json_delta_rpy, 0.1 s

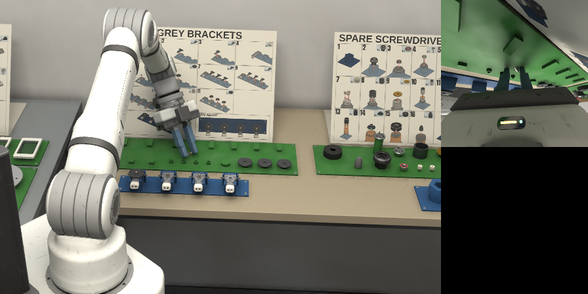R 573 269 16, -7 -54 -84, 99 -13 0, 21. Base. Camera -545 -913 1024, 62 59 -52, 70 -71 2

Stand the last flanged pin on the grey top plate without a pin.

{"arm": {"position": {"x": -0.1, "y": 0.0, "z": 5.1}, "grip": 0.16}}
